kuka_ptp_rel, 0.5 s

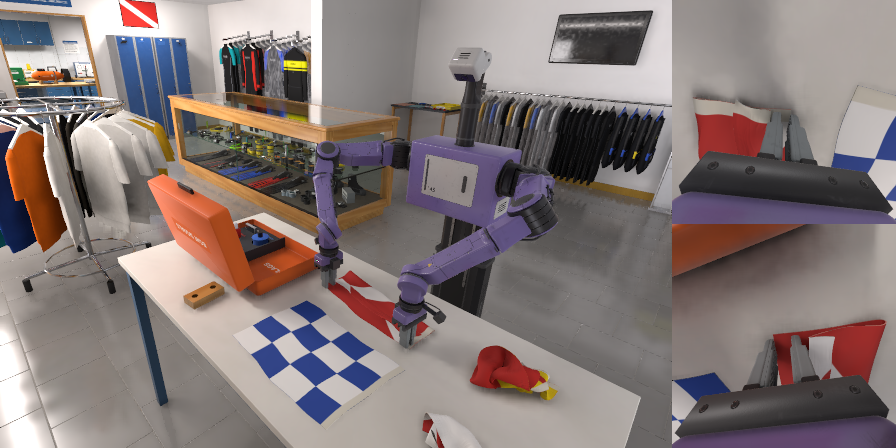R joints 94 44 53 98 -75 -65 -12, 479 -227 15, 0 0 -100, -99 11 0, 22. L joints 95 25 49 83 -62 -61 -27, 527 151 14, 0 0 -100, 99 -11 0, 11. Torso joints 824. Base. Camera 1297 604 776, -65 -64 -41, -71 71 2

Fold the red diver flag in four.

R: PTP_REL {A1 0.66, A2 0.85, A3 -0.92, A4 2.59, A5 -1.86, A6 0.62, A7 1.96}
R: GRIP(43.2)
L: PTP_REL {A1 1.29, A2 1.07, A3 -1.33, A4 3.62, A5 -1.71, A6 1.37, A7 1.96}
L: GRIP(38.3)
